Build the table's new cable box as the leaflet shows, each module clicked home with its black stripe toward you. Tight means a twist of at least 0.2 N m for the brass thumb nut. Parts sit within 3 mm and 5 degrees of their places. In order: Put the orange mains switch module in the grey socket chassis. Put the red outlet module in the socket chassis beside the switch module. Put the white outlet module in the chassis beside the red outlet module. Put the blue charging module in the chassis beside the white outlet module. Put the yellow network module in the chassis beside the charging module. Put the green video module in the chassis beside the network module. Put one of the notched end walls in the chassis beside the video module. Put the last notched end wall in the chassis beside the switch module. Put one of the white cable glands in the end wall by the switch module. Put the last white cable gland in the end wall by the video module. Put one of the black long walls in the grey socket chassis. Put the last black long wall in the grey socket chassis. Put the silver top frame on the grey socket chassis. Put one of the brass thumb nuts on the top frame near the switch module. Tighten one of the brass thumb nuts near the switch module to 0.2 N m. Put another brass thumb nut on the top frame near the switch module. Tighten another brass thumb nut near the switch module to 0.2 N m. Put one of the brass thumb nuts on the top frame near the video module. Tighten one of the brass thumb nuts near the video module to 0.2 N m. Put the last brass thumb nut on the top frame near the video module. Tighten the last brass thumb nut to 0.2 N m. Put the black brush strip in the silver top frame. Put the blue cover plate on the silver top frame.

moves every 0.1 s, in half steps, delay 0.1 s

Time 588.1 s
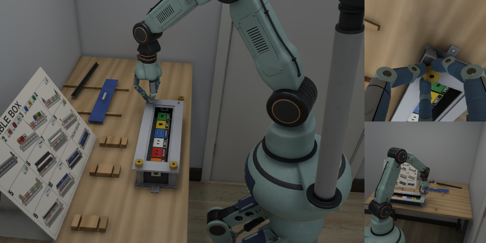C537 R481682531501600500598499479014t500494644i516509645m483510645e537565494

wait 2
Rt500502499i483497491m517494491
Rt500501500i494499498m506498498
Rt500499500i501501500m499501500
Rt500497500i502502500m498502500
Rt500495500i504503500m496502500
R500500500t500483501i509506500m491505500
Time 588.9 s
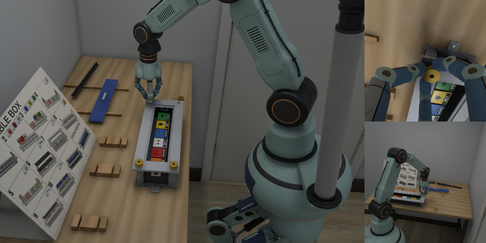C537 R481682532501600501595499468019t500491644i518510646m480512646e538565493

Rt500484502i508505501m491505501
Ri503501501m496502501
Rt500495501i499499501m503498501
hold
hold
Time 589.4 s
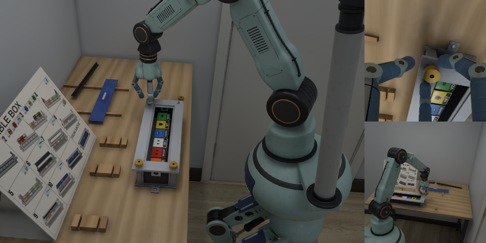C537 R481682532501600501595499468040t500475646i524514647m473515647e538565493

Rt500499500
hold
R510498495
R518496492498492499500
R515496495499450497500
